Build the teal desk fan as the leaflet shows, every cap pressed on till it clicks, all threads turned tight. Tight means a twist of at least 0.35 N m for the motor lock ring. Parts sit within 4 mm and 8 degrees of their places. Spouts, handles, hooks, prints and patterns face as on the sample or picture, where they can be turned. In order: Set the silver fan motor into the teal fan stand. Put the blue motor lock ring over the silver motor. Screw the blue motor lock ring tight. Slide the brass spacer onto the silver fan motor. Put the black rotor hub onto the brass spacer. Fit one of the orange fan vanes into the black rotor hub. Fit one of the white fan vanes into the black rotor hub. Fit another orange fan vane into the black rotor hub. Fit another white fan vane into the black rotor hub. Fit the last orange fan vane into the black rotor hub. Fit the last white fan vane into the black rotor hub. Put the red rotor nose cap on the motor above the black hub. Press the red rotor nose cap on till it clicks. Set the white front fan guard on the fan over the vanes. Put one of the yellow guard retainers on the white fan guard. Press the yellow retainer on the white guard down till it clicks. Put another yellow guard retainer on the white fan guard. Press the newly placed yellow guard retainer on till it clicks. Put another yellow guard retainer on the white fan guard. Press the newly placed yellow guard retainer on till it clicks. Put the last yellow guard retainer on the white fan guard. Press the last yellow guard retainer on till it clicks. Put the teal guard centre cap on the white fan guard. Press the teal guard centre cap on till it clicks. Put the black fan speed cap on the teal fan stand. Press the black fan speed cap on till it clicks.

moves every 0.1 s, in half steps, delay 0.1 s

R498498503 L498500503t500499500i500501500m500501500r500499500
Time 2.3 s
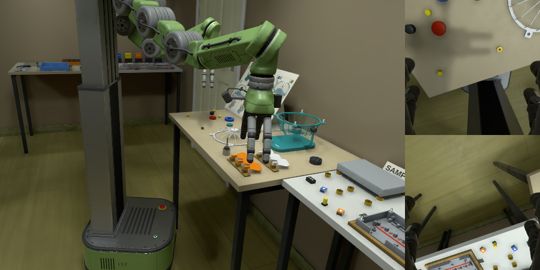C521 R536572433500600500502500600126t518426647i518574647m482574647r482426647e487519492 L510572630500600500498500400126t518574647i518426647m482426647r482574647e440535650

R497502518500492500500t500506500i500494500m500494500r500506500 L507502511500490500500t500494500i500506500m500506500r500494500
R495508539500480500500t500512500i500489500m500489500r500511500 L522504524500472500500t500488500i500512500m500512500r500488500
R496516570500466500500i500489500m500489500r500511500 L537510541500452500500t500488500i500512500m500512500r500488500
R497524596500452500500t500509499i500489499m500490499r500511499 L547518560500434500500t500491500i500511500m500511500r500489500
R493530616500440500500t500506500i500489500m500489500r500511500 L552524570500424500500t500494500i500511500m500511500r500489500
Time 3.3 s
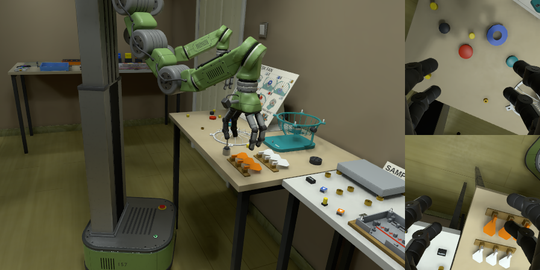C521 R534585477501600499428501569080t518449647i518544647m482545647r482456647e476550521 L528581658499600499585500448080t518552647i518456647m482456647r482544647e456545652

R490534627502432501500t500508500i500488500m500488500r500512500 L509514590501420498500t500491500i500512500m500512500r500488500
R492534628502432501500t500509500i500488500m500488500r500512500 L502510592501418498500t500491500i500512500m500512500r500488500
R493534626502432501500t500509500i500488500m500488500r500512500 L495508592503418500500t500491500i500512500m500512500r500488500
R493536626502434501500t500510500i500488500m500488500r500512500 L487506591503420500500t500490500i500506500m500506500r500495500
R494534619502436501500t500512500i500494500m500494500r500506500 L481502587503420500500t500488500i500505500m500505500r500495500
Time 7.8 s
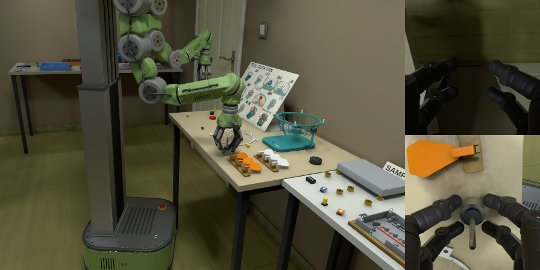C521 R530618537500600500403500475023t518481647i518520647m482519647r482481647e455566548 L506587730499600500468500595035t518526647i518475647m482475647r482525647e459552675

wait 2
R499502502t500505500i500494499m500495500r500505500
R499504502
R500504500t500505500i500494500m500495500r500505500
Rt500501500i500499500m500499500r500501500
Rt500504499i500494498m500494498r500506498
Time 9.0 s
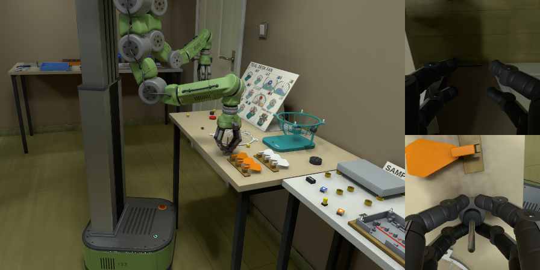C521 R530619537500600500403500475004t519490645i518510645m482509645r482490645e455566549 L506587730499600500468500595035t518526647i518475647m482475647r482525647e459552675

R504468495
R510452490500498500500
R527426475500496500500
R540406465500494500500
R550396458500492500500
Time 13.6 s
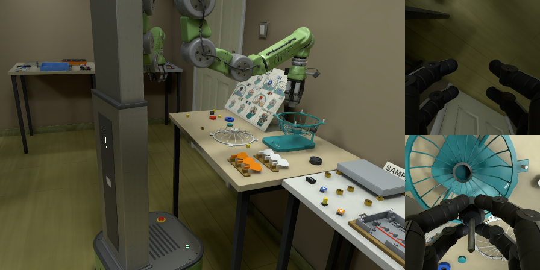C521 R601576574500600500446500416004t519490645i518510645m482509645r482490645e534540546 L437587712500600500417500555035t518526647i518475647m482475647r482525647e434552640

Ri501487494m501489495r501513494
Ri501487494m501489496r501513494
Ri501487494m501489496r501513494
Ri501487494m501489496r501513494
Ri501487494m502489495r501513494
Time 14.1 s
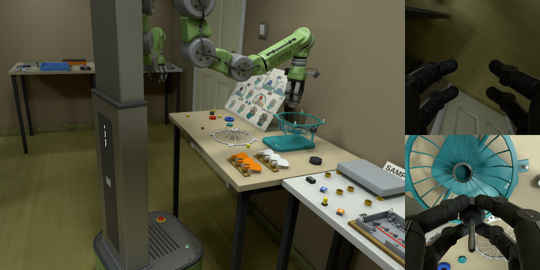C521 R601576574500600500446500416004t519490645i518510645m482509645r482490645e534540546 L437587712500600500417500555035t518526647i518475647m482475647r482525647e434552641

Ri502487494m502489495r502513494
R505504496i502487494m502489495r502513494
R525522491i502487494m502489495r502513494
R540540488500498500500i502487494m502489495r502513494e526508500
R540552488i502487494m502489495r502513494
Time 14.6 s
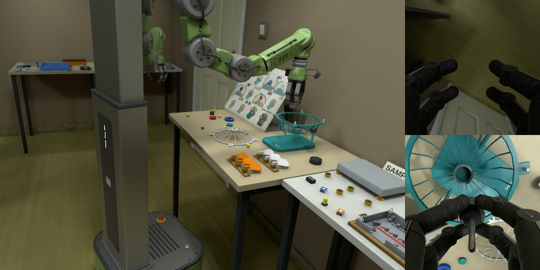C521 R604579574500600500446500416004t519490645i518510645m482509645r482490645e537541547 L437587712500600500417500555035t518526647i518475647m482475647r482525647e434552641

R529548489501498498500i502487494m502489495r502513494
R513526493i502487494m502489495r502513494
R502506497i502487494m502489495r502513494
Ri502487494m502489495r502513494
Ri502487494m502489495r502513494
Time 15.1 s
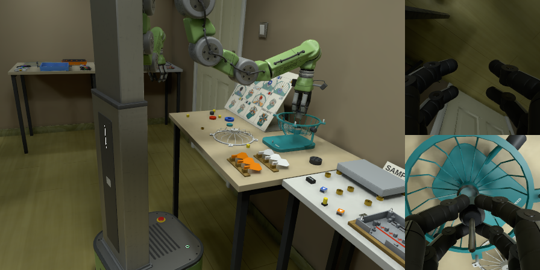C521 R610587572500600500447500415004t519490645i518510645m482509645r482490645e539543546 L437587712500600500417500555035t518526647i518475647m482475647r482525647e434552640

Ri502487494m502489495r502513494
Ri502487494m502489495r502513494
R500518500i502487494m502489495r502513494
R501544506i502487494m502489495r502513494
R502554507i502487494m502489495r502513494
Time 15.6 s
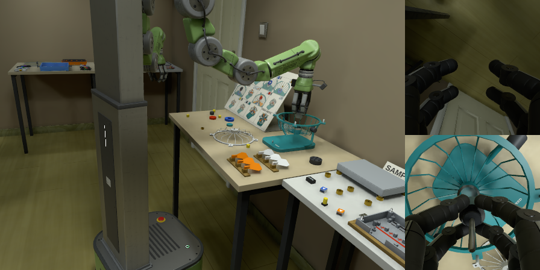C521 R610590573500600500447500415004t519490645i518510645m482509645r482490645e539545546 L437587712500600500417500555035t518526647i518475647m482475647r482525647e434552641

R502546507i502487494m502489495r502513494
R500538503i502487494m502489495r502513494
R498534499i502487494m502489495r502513494
R497522498i502487494m502489495r502513494
R497510498i502487494m502489495r502513494
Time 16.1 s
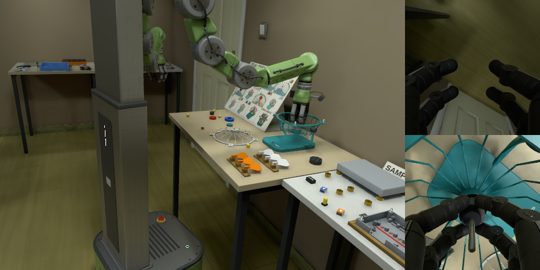C521 R610602574500600500447500415004t519490645i518510645m482509645r482490645e538547547 L437587712500600500417500555035t518526647i518475647m482475647r482525647e434552641

R498500499i502487494m502489495r502513494
Ri502487494m502489495r502513494
Rt499508497i502488495m502490496r502511495
R498500499t499503499i501494498m501496498r501505498
Rt500499500i500501500m500501500r500499500
hold
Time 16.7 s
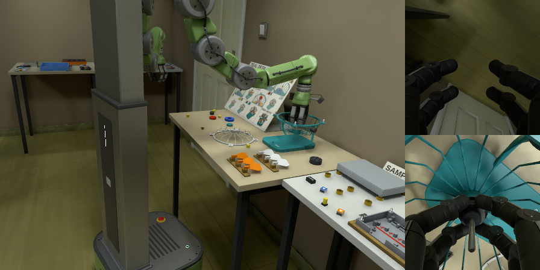C521 R610602574500600500447500415005t519490646i518511646m482510645r482490645e538548547 L437587712500600500417500555035t518526647i518475647m482475647r482525647e434552641

Rt500498500i500501500m500501500r500498500
Rt500498500i500502500m500502500r500498500
R500496497t500496500i500504500m500504500r500496500
R500488497t499493500i500507500m500508500r500493500
R498476499t499493501i500507501m500508501r500493501
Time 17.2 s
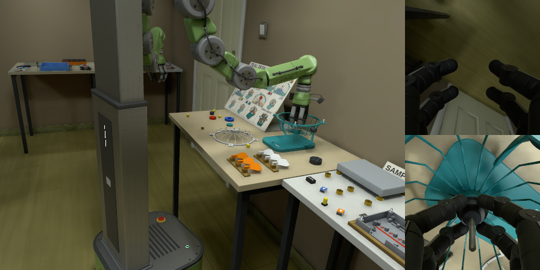C521 R611602574500600500447500415015t519484646i518515646m482514646r482485646e538547547 L437587712500600500417500555035t518526647i518475647m482475647r482525647e434552641

R498462499t500496501i500504501m500505501r500496501
R498450499t500499501
R498444499
R498442499
R498458499
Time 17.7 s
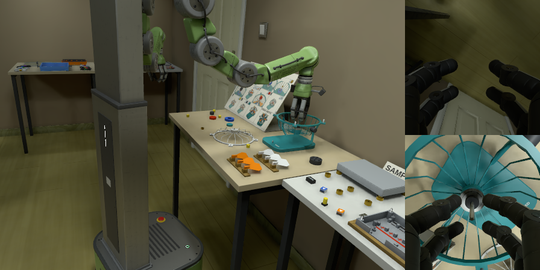C521 R610591574501600500447501415023t519481647i518519647m482519647r482481647e540544547 L437587712500600500417500555035t518526647i518475647m482475647r482525647e434552641

R498480499
hold
hold
R487484513500502500500t500499500i500501500m500501500r500499500
R470470532500504500500t500493500i500506500m500507500r500493500
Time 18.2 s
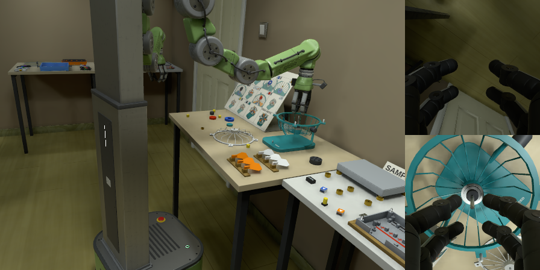C521 R610587574500600500447500415023t518481647i518519647m482519647r482481647e540542548 L437587712500600500417500555035t518526647i518475647m482475647r482525647e434552641

R448472561500506500500t500488500i500512500m500512500r500488500
R429486585500508500500t500487500i500513500m500513500r500487500
R421500596500510500500
R420508597499510502500r500495500
R419516594499510502500
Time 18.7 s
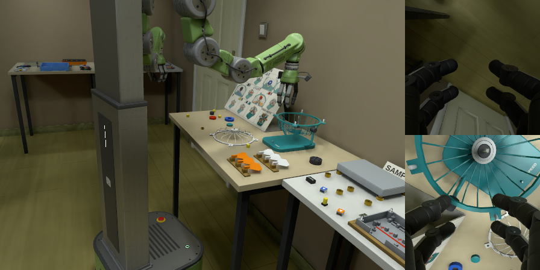C521 R595583594501600500441500419049t518467647i518532647m482532647r482468647e531544555 L437587712500600500417500555035t518526647i518475647m482475647r482525647e434552641

R421520593502508501500
R419526592502508501500
R420528590502510501500
R419534589502510501500
R419538584503508500500
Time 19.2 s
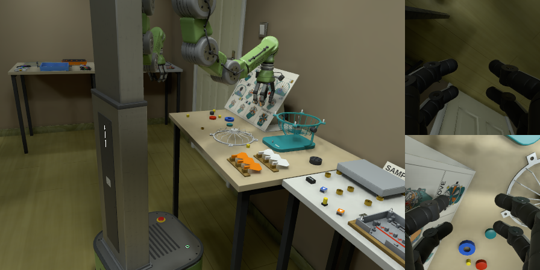C521 R574589618500600499435499424051t518466647i518533647m482533647r482467647e523548565 L437587712500600500417500555035t518526647i518475647m482475647r482525647e434552641

R419544582503508500500
R420550580502508501500
R423556577502508501500
R429558569503508500500
R442552552503508500500
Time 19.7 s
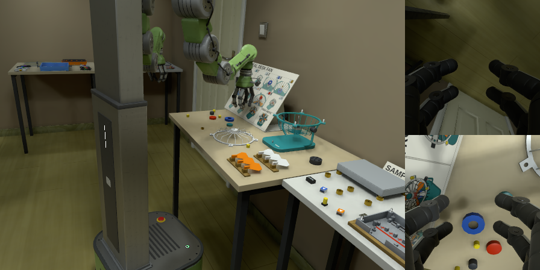C521 R553603640500600499430499429051t518466647i518534647m482533647r482467647e515550574 L437588712500600500417500555035t518526647i518475647m482475647r482525647e434552640

R457540535
R478522516502502501500
hold
hold
hold
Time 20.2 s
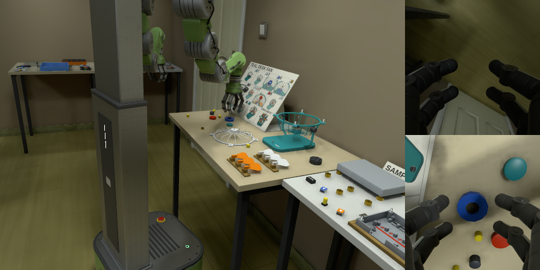C521 R545610646500600499427499431051t518466647i518534647m482533647r482467647e513549576 L437588712500600500417500555035t518526647i518475647m482475647r482525647e434552640

hold
hold
R491524508501502498500t500503499i500497499m500497499r500503499
R482548517t500507499i500491499m500491499r500509499
R483558512t500502500i500497500m500497500r500503500
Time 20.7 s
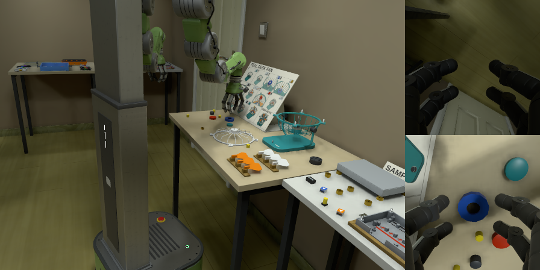C521 R544613648500600500427500432049t518468646i518532646m482532646r482468646e513549578 L437588712500600500417500555035t518526647i518475647m482475647r482525647e434552640

R491550505t500499501i500501501m500501501r500499501
R496532499
Rt500498500i500503500r500497500
hold
hold
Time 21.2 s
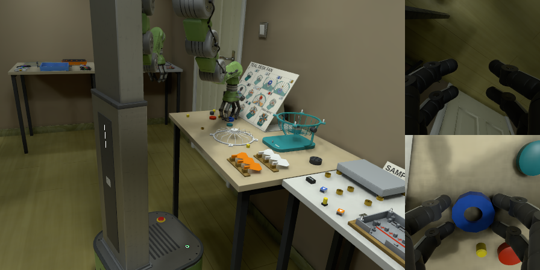C521 R543622649500600500427500432047t518468647i518532647m482531647r482469647e513549579 L437588713500600500417500555035t518526647i518475647m482475647r482525647e434552640

R500500497t500503500i500497500m500497500r500503500
Rt500507500i500495500m500494500r500505500
R500500497500498500500t500505500
Rt500505500i500495500m500494500r500505500
Rt500505500i500495500m500495500r500505500
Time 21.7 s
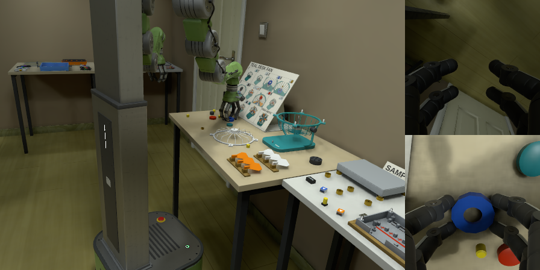C521 R543622649500600500427500431039t518473647i518528646m482527647r482472647e513549579 L437588713500600500417500555035t518526647i518475647m482475647r482525647e434552640

Rt500501500i500499500m500498500r500501500
R498494496t500505498i500492498m500491497r500508498
R501486496t500510496i500484495m500483494r500515495
R509468489502496501500t500515495i500479493m500478492r500521493
R523450477502490501500i500481494m500480493
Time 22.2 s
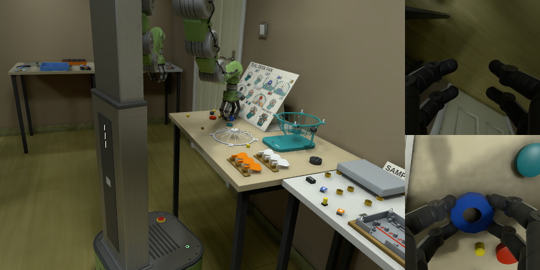C521 R543619649500600500428500430033t519475646i518525646m482523646r482475646e513550578 L437588713500600500417500555035t518526647i518475647m482475647r482525647e434552640

R547434453500480500500t500513496
R568426431500472500500
R579426417500468500500
R583430410498468499500
R585436407497466500500
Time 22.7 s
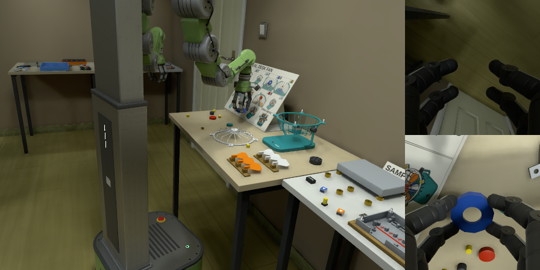C521 R560602632500600501446501416032t519476646i518525646m482523646r482475646e517552568 L437587712500600500417500555035t518526647i518475647m482475647r482525647e434552640

R586442405497464500500
R588446403497464500500
R588450399498462499500
R588454396498462499500
R588458393498462499500
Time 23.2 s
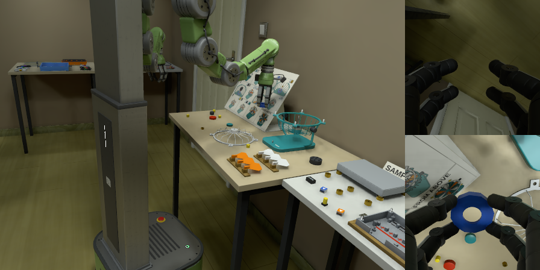C521 R585587605500600501479501402032t519476646i518525646m482523646r482475646e526547558 L437588712500600500417500555035t518526647i518475647m482475647r482525647e434552641

R586464395499460502500
R588470393499458502500
R586478395498458499500
R580490400498462499500
R560508423498468499500
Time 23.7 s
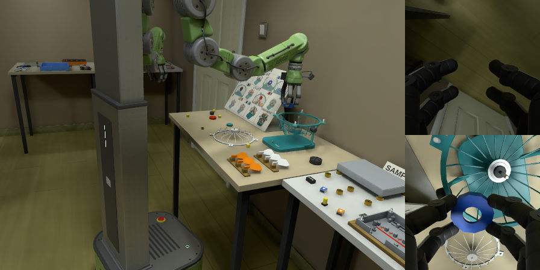C521 R605582581499600500512501401032t519476646i518525646m482523646r482475646e537539550 L437587712500600500417500555035t518526647i518475647m482475647r482525647e434552641

R540520448498476499500
R518518473500486497500
hold
hold
hold
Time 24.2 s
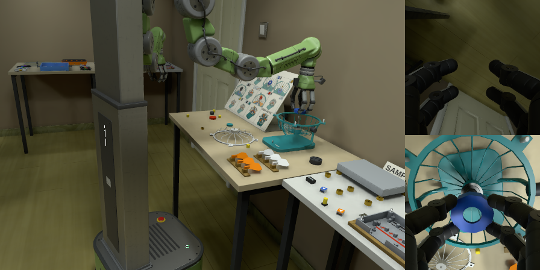C521 R611585574500600500523500403032t519476646i518525646m482523646r482475646e540539547 L437587712500600500417500555035t518526647i518475647m482475647r482525647e434552641

hold
hold
R500520497
R500542497
R498556499
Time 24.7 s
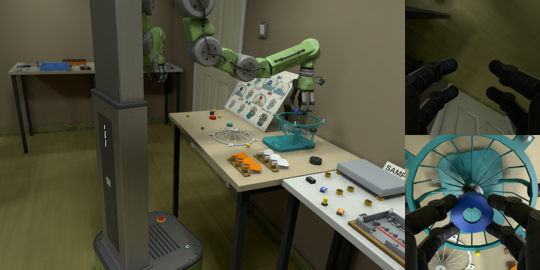C521 R611589574500600500523500403032t519476646i518525646m482523646r482475646e540541547 L437587712500600500417500555035t518526647i518475647m482475647r482525647e434552641

R498556499t499512496i501482494m501482494r501519494
R498548499
R498536499
R498524499
R498518499
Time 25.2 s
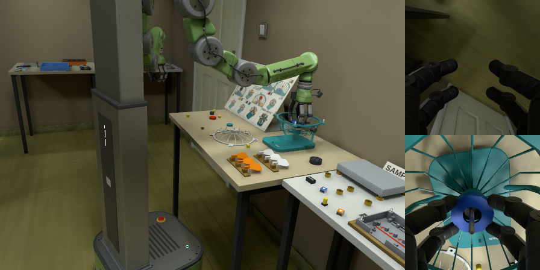C521 R611601574500600500523500403032t519476646i518525646m482523646r482475646e539545547 L437587712500600500417500555035t518526647i518475647m482475647r482525647e434552641

hold
hold
R500498497
hold
R498500499500504500500t499515495i501478492m501478492r501522492
R498502499500522500500t499520492i501471488m501471487r501530487
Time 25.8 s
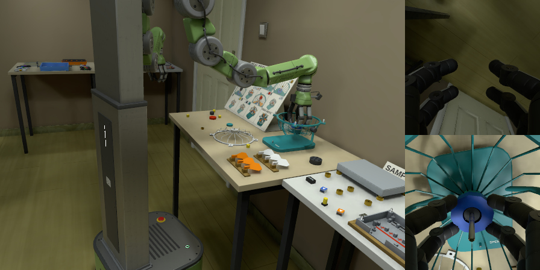C521 R610602574500600500522500402032t519476646i518524646m482523646r482475646e538546547 L437587712500600500417500555035t518526647i518475647m482475647r482525647e434552641

R500504497500546500500t499521492i501470487m501470487r501531487
R500508497500576500500i501471487m501469486r501530487
R500510497500600500500i501471488m501469487r501529488
R500512497500612500500i501471488m501469487r501529488
R500512497500616500500i501471488m501469487r501529488
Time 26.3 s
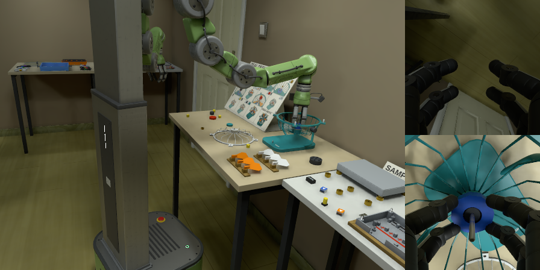C521 R610602574501600500454500411030t519477646i518523645m482523646r482477645e539547547 L436587712500600500417500555035t518526647i518475647m482475647r482525647e434552641

R500512497500616500500i501471488m501469487r501529488
R500512497502616501500i501471488m501469487r501529488
R500512497502616501500i501471488m501469486r501529488
R500512497500616500500
R500512497499616502500
